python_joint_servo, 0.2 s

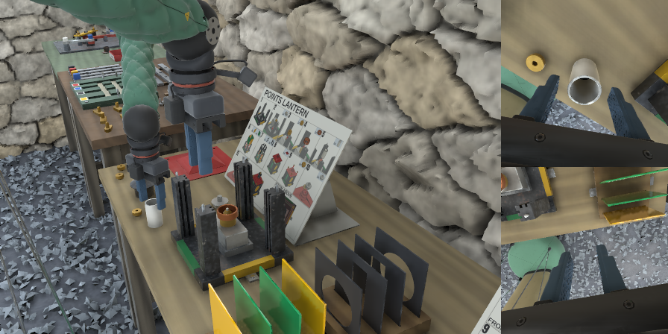R joints 13 101 -37 127 84 -65 32, 483 -565 340, -1 0 -100, 3 -100 0, 30. L joints 71 8 -117 104 -118 67 -51, 487 -164 71, -1 0 -100, 39 -92 0, 60. Torso joints 886. Camera 250 -1221 660, 40 81 -43, 89 -46 -4
right.servo_j([0.233, 1.760, -0.651, 2.219, 1.462, -1.135, 0.557])
right.gripper.move(0.030)
left.servo_j([1.237, 0.140, -2.051, 1.809, -2.055, 1.172, -0.888])
left.gripper.move(0.060)
torso.move(0.886)

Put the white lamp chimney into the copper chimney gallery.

right.servo_j([0.206, 1.736, -0.676, 2.177, 1.427, -1.090, 0.401])
right.gripper.move(0.022)
left.servo_j([1.220, 0.137, -2.060, 1.789, -2.071, 1.158, -0.891])
